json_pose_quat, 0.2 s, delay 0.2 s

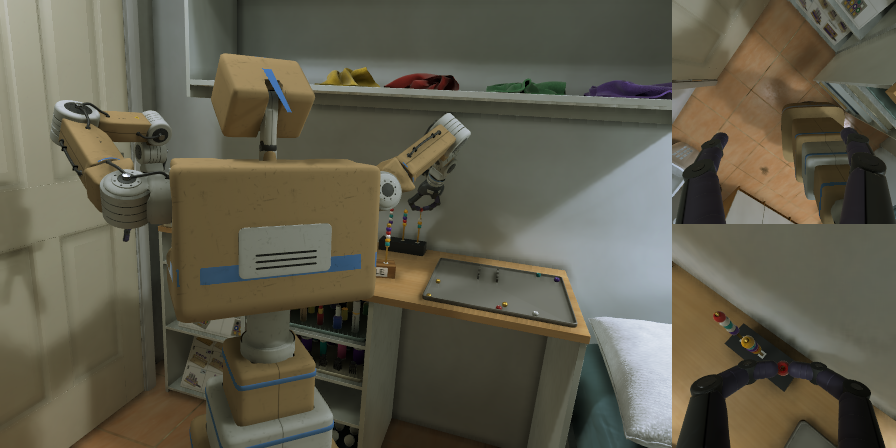R 436 -700 163, 56 -9 -82, -16 -99 0, 9, tips 0 -14 129, 0 12 130. L 409 216 137, 0 0 -100, 0 -100 0, 126, tips 0 75 146, 0 -74 147. Base. Camera -936 276 521, 88 -41 -25, -41 -91 5
{"right": {"position": [0.436, -0.700, 0.163], "rotation": [0.023, 0.952, -0.079, 0.296], "gripper": 0.009, "thumb": [0.000, -0.014, 0.129], "index": [0.000, 0.012, 0.130]}, "left": {"position": [0.409, 0.216, 0.137], "rotation": [0.000, -1.000, 0.000, 0.001], "gripper": 0.126, "thumb": [0.000, 0.075, 0.146], "index": [0.000, -0.074, 0.147]}, "base": [0.000, 0.000, 0.000]}

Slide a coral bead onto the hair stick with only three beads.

{"right": {"position": [0.436, -0.701, 0.142], "gripper": 0.000, "thumb": [0.000, -0.011, 0.127], "index": [0.000, 0.005, 0.127]}}
